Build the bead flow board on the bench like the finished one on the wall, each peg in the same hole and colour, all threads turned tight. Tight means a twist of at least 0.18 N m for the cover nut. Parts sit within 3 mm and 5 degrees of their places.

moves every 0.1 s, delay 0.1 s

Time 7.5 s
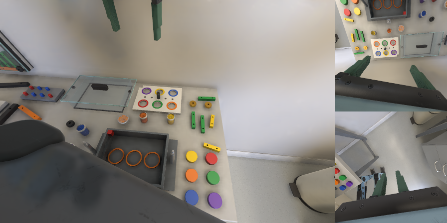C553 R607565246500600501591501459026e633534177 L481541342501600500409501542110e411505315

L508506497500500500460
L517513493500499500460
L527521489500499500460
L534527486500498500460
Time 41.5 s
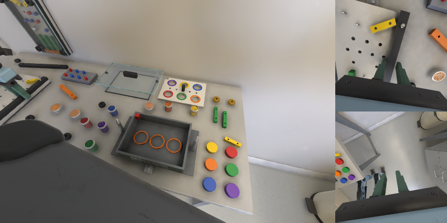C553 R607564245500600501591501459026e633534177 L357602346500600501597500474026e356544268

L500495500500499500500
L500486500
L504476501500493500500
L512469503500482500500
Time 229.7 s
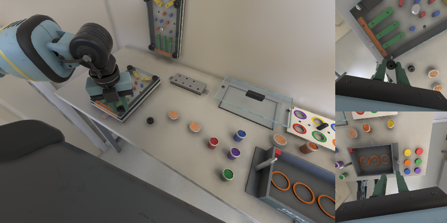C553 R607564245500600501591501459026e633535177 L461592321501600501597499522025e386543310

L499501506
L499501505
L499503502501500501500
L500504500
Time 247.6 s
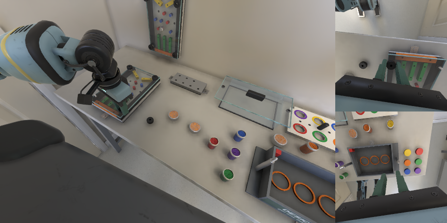C553 R607564245500600501591501459026e633535177 L461596323501600501430500572024e385544309

L500500500500521500500
hold
hold
L500500500500500500510
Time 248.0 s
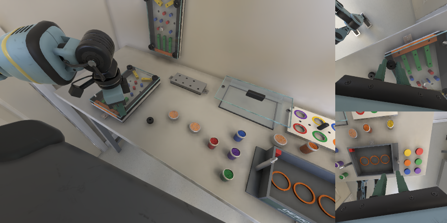C553 R607564245500600501591501459026e633535177 L461596323500600501464499593024e385544309

L500500500500500500509
hold
L500500500500486500500
L500500500500464500500
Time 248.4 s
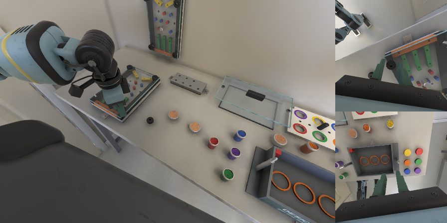C553 R607564245500600501591501459026e633535177 L461596323500600501464499593033e385544309

L500500500500449500500e500498500
L500500500500445500500
L500500500500445500500
L500500500500445500500
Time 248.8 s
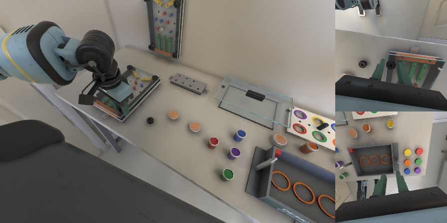C553 R607564245500600501591501459026e633535177 L461596323500600501415500553033e385544309

L500500500501445500500e499498500
L500500500500445500500
L500499500500445500500
L500500500500444500500
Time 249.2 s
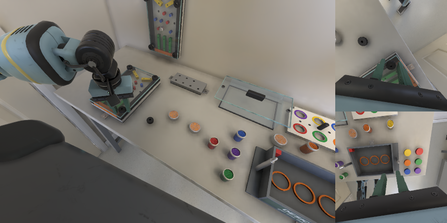C553 R607564245500600501591501459026e633535177 L461596323500600501403500475033e385544309

L500501500500444500500
L501500500500445500500e499499500
L501499500501445500500
L500500500501445500500
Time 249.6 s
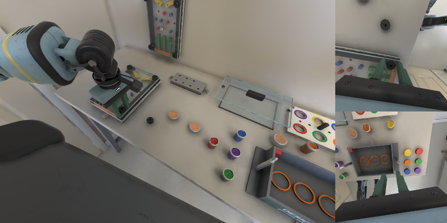C553 R607564245500600501591501459026e633535177 L461596323500600501444500417033e386544309

L500500500500445499500
L500500500500445499500e498498499
L500500500500445500500
L500500500500445500500
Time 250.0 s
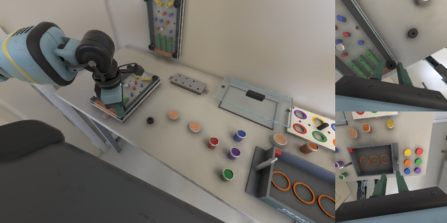C553 R607564245500600501591501459026e633535177 L461596323500600501521501402033e385545309

L500500500500445500500
L500500500500445500500
L500500500500459500500e499497500
L500500500500480500500
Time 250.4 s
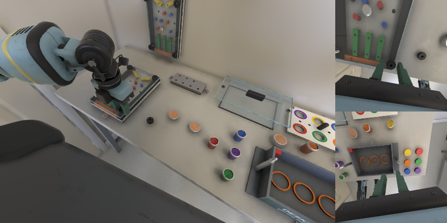C553 R607564245500600501591501459026e633535177 L461596323500600501590500457033e386545309

hold
hold
L500500500500501500482
hold
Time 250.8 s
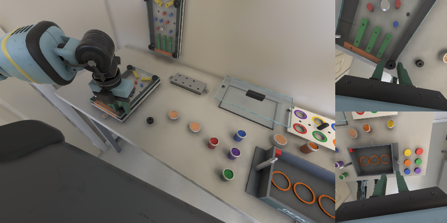C553 R607564245500600501591501459026e633535177 L461596323500600501596500473033e385544309

L500500500500500500500
hold
hold
L500500500500514500500
L500500500500536500500
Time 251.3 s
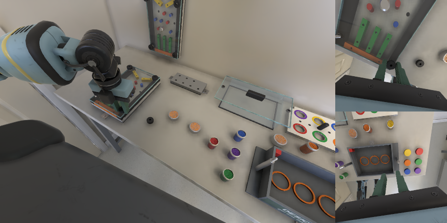C553 R607564245500600501591501459026e633535177 L461596323500600501596500473024e385544309

L500500500500550500500
L500500500500554500500
L500500500500555500500
L500500500500556500500e500497500
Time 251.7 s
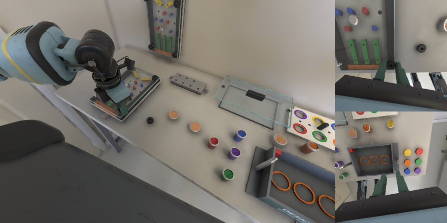C553 R607564245500600501591501459026e633535177 L461596323500600501561501421024e385545309

L500500500500556500500
L500500500500555500500
L500500500500555500500
L500500500500555500500e500498500
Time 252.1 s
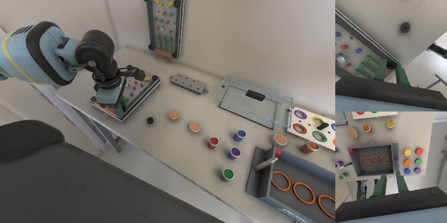C553 R607564245500600501591501459026e633535177 L461596323500600501484501401024e385545309

L500500500500555500500
L500500499500555500500
L500500499500555500500
L500500499500555500500e500498500
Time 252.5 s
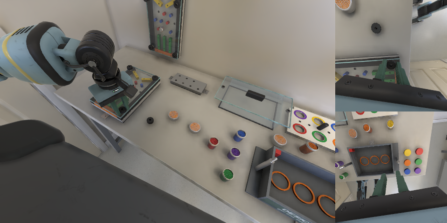C553 R607564245500600501591501459026e633535177 L461596323501600501418501443024e385545309

L500500499500550500500
L500500499500543500500
L500500500500531501500
L500500501500518500500
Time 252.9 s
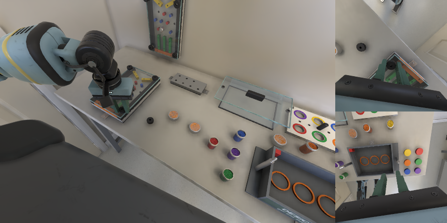C553 R607564245500600501591501459026e633535177 L461597323501600501401500511026e385544309

L500500501500510500500
L500500500500507500500
L500500500500507500500
L500500500500508500500
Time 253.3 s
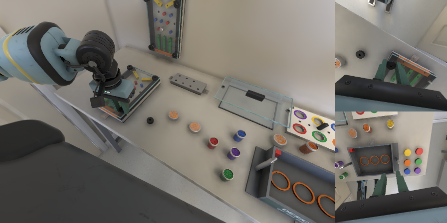C553 R607564245500600501591501459026e633535177 L461597323500600501405500530025e385545309

L500500500500510500500
L500500500500513500500
L500500500500512500500
hold
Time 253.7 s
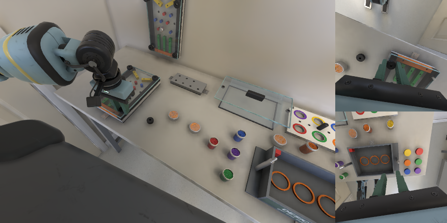C553 R607564245500600501591501459026e633535177 L461597323500600501409500542025e385545309

hold
L500500500500501500510
L500500500500501500508
hold
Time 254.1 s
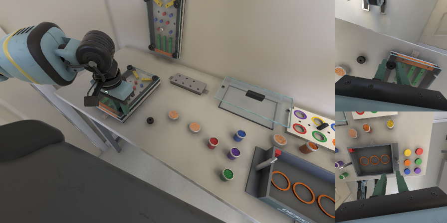C553 R607564245500600501591501459026e633535177 L461597323500600501412500547033e385545309

L500494500500498500500
L501485500500493500500
L510479498500485500500e508490507
L524479495500477500500
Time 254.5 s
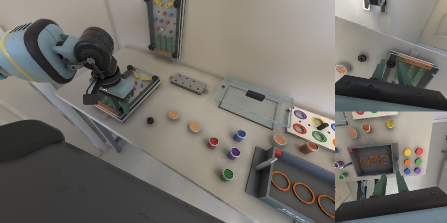C553 R607564245500600501591501459026e633535177 L461594323500600501410500543033e386544309

L537485492500471500500
L544494491500468500500
L541505491500470500500
L533515492500475500500
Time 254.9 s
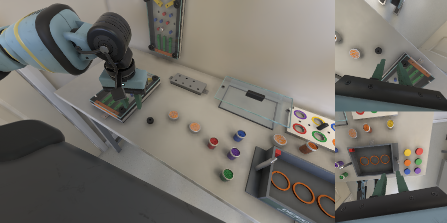C553 R607564245500600501591501459026e633535177 L472587321500600501401500511033e399542318

L521519495500483500500e519506508
L509518498500491500500
L502512500
hold
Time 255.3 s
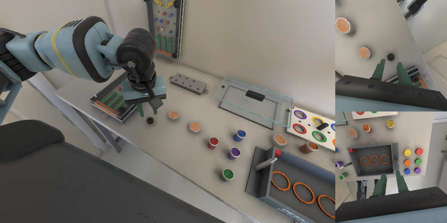C553 R607564245500600501591501459026e633535177 L485594318500600501402500478033e408544322

hold
hold
hold
L499513501500501499500
L500525501500502499500
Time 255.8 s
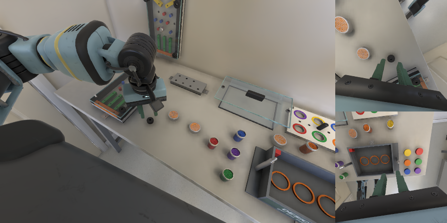C553 R607564245500600501591501459026e633535177 L485595318500600501402500478033e408545322

L500526501
L500519500
L500511500
hold
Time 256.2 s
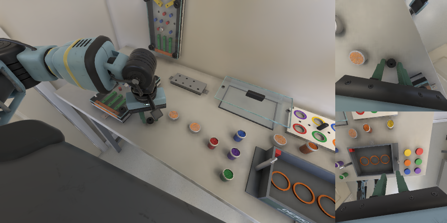C553 R607564245500600501591501459026e633535177 L485605318501600501402501480033e408550321

hold
hold
L500500500500500500483
hold
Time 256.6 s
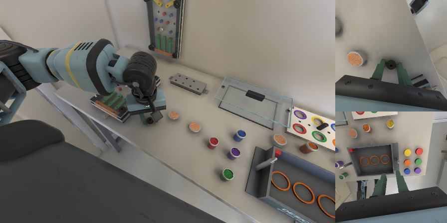C553 R607564245500600501591501459026e633535177 L485606318501600501402501480032e408550321

hold
hold
L500495500
L500486500
L499474500500498500500
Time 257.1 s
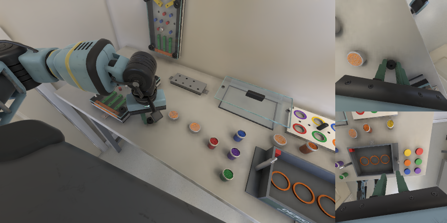C553 R607564245500600501591501459026e633535177 L485605318501600501402501480024e408550321

L498464501500493501500
L489463505500487501500
L474469511500479500500e477482491
L461480516500473500500e464487484
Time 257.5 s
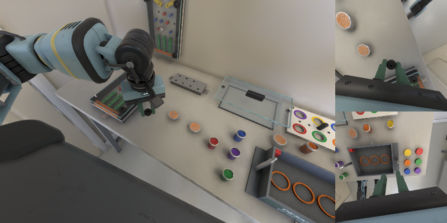C553 R607564245500600501591501459026e633535177 L483592319500600501405501470024e406544321

L455490518500470500500e460494479
L453497519500469500500e459497475
L452500520500468500500
L452501520500467500500
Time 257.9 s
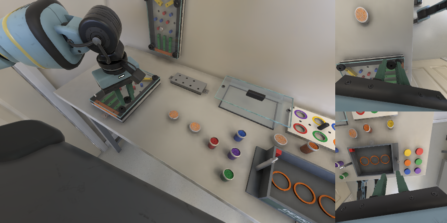C553 R607564245500600501591501459026e633535177 L465586326500600501426501433024e390540312

L452501520500468500500
L452500519500469500500
L453500519500471501500
L458503517500475501500
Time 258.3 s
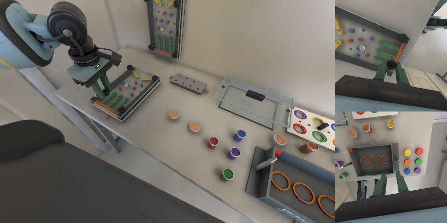C553 R607564245500600501591501459026e633535177 L444587335501600501465501406024e376540301

L465506515500481500500
L476510510500487500500
L489514505
L497512501501498501500
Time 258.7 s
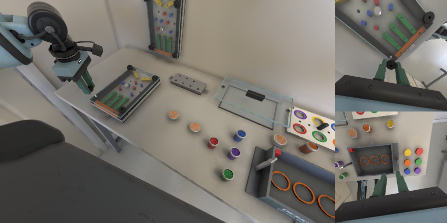C553 R607564245500600501591501459026e633535177 L429589341501600500494500400024e369540293

L500506500
hold
hold
hold
L502500500
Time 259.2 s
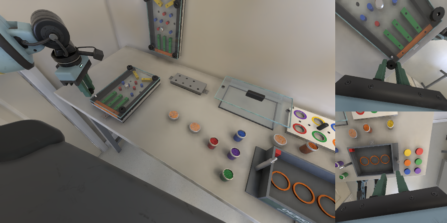C553 R607564245500600501591501459026e633535177 L428592342500600501496501400024e369541293

L504500500
L505500500
L506500500499500499500
L505501500
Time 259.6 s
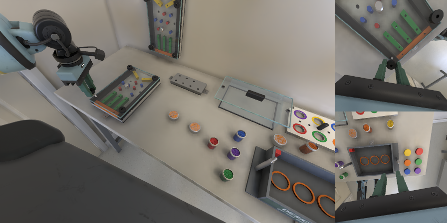C553 R607564245500600501591501459026e633535177 L430592342500600501496501400024e370541294

L503503500
L501505500
L500505500
L499505500
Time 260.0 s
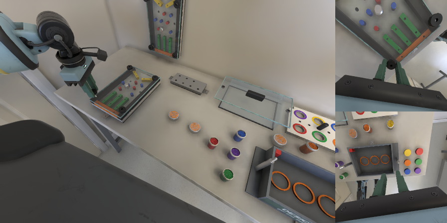C553 R607564245500600501591501459026e633535177 L431593342501600500496500400024e370542295

L499505500
L500505500
L500504500
L500503500
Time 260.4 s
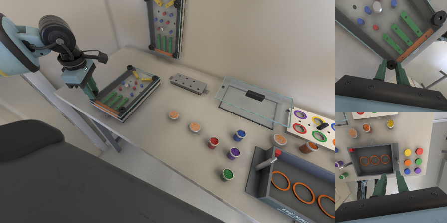C553 R607564245500600501591501459026e633535177 L431595342500600500496500400024e370542295

hold
hold
L500502500500521500500
L500502500500542500500
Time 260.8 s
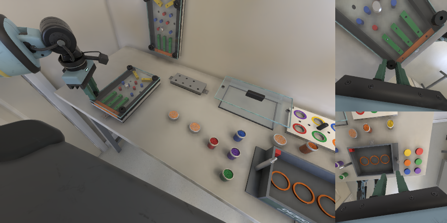C553 R607564245500600501591501459026e633535177 L431596342501600501493501400024e370542295

L500502500500550500500
L500502500500551500500
L500502500500552500500e499498500
L500501500500552500500
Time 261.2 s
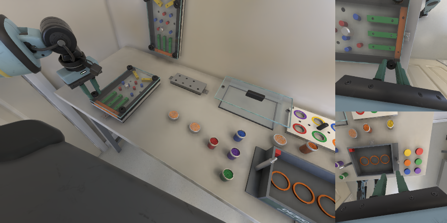C553 R607564245500600501591501459026e633535177 L431596342500600500429501430024e370542295

L500501500500551500500
L500500500500551500500
L500499500500551500500
L500498500500551500500
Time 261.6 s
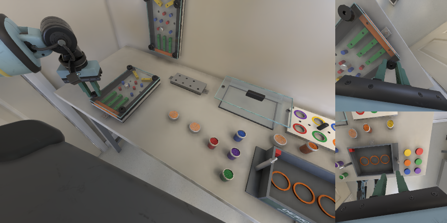C553 R607564245500600501591501459026e633535177 L431596342500600500401500488024e371542295

L500498500500551500500
L500498500500547499500e499496500
L500498500500530499500
hold
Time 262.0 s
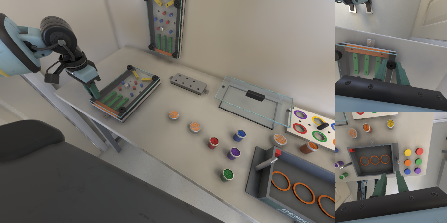C553 R607564245500600501591501459026e633535177 L431596342500600500422500562024e371542295

L500498500500502500500
hold
L500500500
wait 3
L500500500500500500510
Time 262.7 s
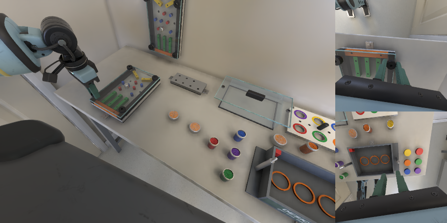C553 R607564245500600501591501459026e633535177 L431596342500600500425500566024e371541295

L500500500500500500509
hold
hold
L500500500500498500500
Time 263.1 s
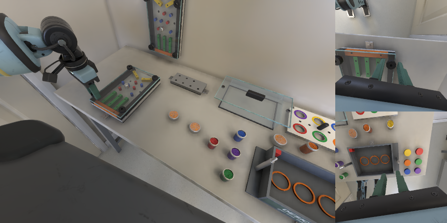C553 R607564245500600501591501459026e633535177 L431596342500600500425500566033e371541295

L500499500500480500500
L500498500500457500500
L500498500500444500500
L499499500500441500500
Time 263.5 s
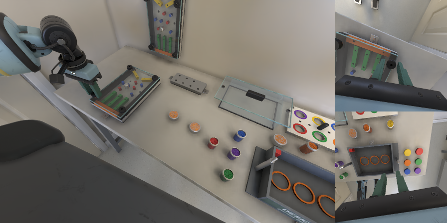C553 R607564245500600501591501459026e633535177 L431595342500600500405500530033e371541295

L499501500500441500500
L500500500500441500500
L500500500500440500500
L500500500500440500500e499497500
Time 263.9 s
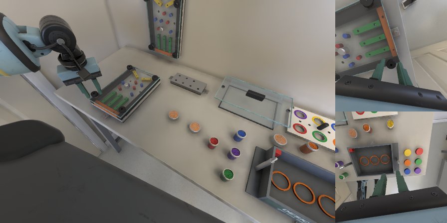C553 R607564245500600501591501459026e633535177 L431595342500600500416500446033e370542295

L500500500500441500500
L500499500500441500500
L500500499500440500500
L500500499500440500500
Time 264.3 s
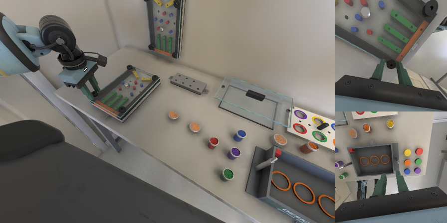C553 R607564245500600501591501459026e633535177 L431595342500600500487501401033e370541295

L500501499500441500500
L500500500500441500500
L500500500500441500500
L500500500500440500500e500497501
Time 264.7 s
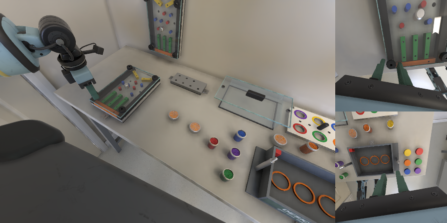C553 R607564245500600501591501459026e633535177 L431595342501600501568500427033e370542294

L500501500500440500500
L501500500500441500500
L500501500499441500500
L500501500500441500500
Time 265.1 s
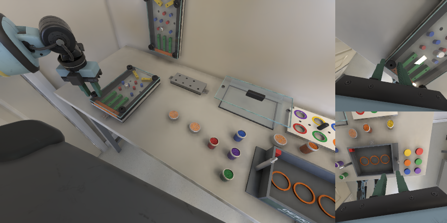C553 R607564245500600501591501459026e633535177 L431595342501600501600499505033e370541294

L500501500500440500500
L500500500500440500500
L500500500499441500500
L500500501499441500500e500498501
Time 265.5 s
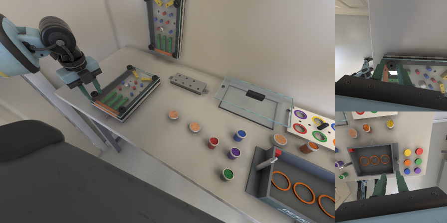C553 R607564245500600501591501459026e633535177 L431596342500600501560499580033e370542294

L500500500500440500500
L500500500500442501500
L500501500500460500500
L500500501500483500500
